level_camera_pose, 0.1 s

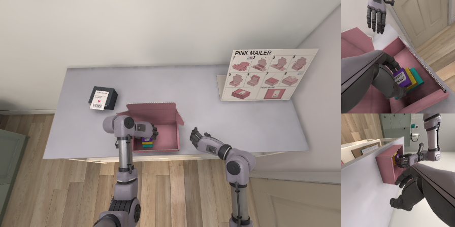R 143 704 161, -9 64 77, -100 -4 -9, 40, tips 15 19 124, 23 74 125, 5 74 125, -13 74 121, -34 75 109. L -122 773 167, 0 100 1, -100 0 -4, 47, tips 15 -13 124, 23 -76 125, 5 -75 125, -13 -75 122, -33 -70 109. Base. Camera 1605, 0 93 36, 100 0 0
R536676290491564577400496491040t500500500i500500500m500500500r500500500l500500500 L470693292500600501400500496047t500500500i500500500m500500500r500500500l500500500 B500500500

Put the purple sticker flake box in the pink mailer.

R536676290491564577400496491039i501500500r501500500 L470694291500600500400500496048i500499500m500499500r500499500l500499500
